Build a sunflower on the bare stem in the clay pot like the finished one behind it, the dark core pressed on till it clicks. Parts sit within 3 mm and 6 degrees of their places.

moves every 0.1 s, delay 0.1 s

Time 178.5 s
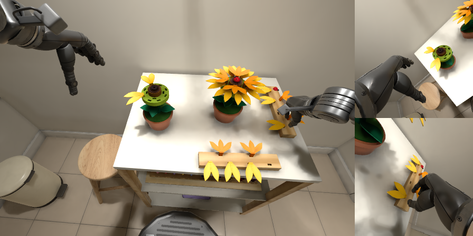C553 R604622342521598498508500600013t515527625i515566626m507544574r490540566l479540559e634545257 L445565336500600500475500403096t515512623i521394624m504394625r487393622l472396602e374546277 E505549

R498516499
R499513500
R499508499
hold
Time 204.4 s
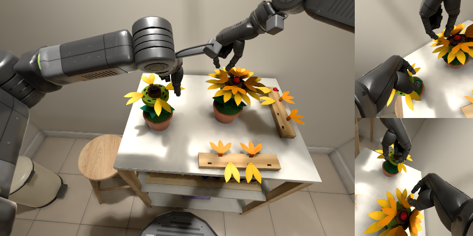C553 R537577362500600500409500542007t515531625i515562626m507544574r490540566l478540559e605531291 L503584343512599501493502400013t514473624i515434625m506456574r490460566l479461559e418553315 E505549

L521510479500521501500
L522511479500521501500
L522511479500520501500
L522512480500520501500e508505502
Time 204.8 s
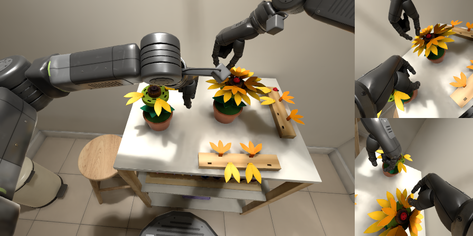C553 R537577362500600500409500542007t515531625i515562626m507544574r490540566l478540559e605531291 L512589335510600498465502406013t514473624i515434625m506456574r490460566l479461559e420557315 E505549

L521513480501520501500
L520514480501520501500
L520515479501521501500
L520515480501521501500
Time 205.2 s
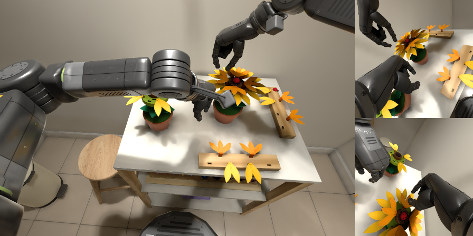C553 R537577362500600500409499542007t515531625i515562626m507544574r490540566l478540559e605531291 L521595327507600497440501420013t514473624i515434625m506456574r490460566l479461559e424559316 E505549

L520516480501520501500
L520516481501520501500
L519516481501520501500
L519517481501520501500
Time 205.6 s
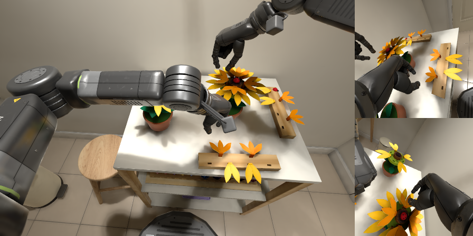C553 R537577362500600500409500542007t515531625i515562626m507544574r490540566l478540559e605531291 L529602319504600496419501441013t514473624i515434625m506456574r490460566l479461559e429563317 E505549

L518518481501520501500
L518519482502520500500e515508501
L517520482502520500500e515506501
L516521484502520500500
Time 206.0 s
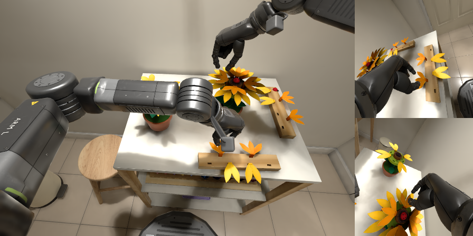C553 R537577362500600500409499542007t515531625i515562626m507544574r490540566l478540559e605531291 L537609312501600497406500466013t514473624i515434625m506456574r490460566l479461559e435567317 E505549

L515520485501520500500
L511519488501517500500
L507516491501513500500
L504514495501510500500
